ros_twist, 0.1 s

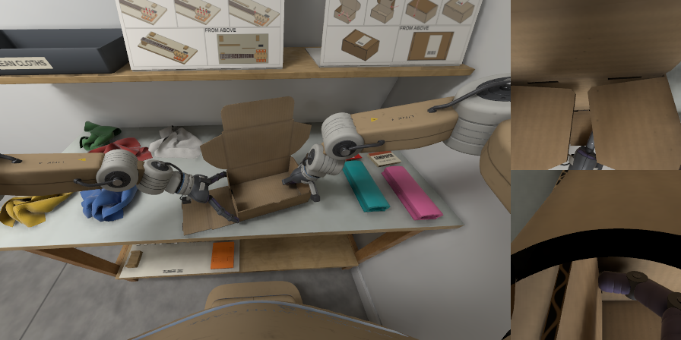R 472 -169 806, 40 6 -91, -14 99 0, 5, tips 0 -13 129, 0 9 128. L 414 55 827, 14 -75 -65, 98 19 0, 126, tips 0 90 136, 0 -89 137. Base. Head -3 49. Camera 105 -3 1308, 66 -3 -75, -5 -100 0

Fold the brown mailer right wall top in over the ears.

right_twist: {linear: {x: 0.000, y: 0.000, z: 0.000}, angular: {x: 0.00, y: 0.00, z: 0.00}}
right_gripper: {position: 0.000}
right_thumb: {thumb_x: 0.000, thumb_y: 0.000, thumb_z: 0.000}
right_index: {index_x: 0.000, index_y: 0.000, index_z: 0.000}
left_twist: {linear: {x: 0.000, y: -0.021, z: 0.004}, angular: {x: 0.00, y: 0.00, z: 0.00}}
left_gripper: {position: 0.126}
left_thumb: {thumb_x: 0.000, thumb_y: 0.000, thumb_z: 0.000}
left_index: {index_x: 0.000, index_y: 0.000, index_z: 0.000}
cmd_vel: {linear: {x: 0.000, y: 0.000}, angular: {z: 0.00}}
head: {pan: 0.00, tilt: 0.00}
